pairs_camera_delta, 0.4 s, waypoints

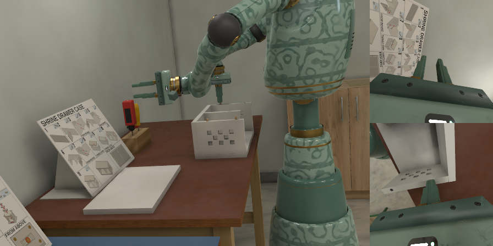R 159 -106 1998, 11 97 22, -97 5 23, 0. L -164 -110 1496, -99 10 10, -12 -97 -21, 26. Base. Camera 1297, -11 -97 -21

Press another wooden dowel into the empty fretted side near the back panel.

R: position x=+10 y=-16 z=+25 rotation rx=-0.3 ry=+0.1 rz=-0.5 grip=+1 | L: position x=-2 y=+1 z=+2 rotation rx=-0.1 ry=+0.0 rz=-0.2 | base forward=+0 left=+0 turn_left=+0.0
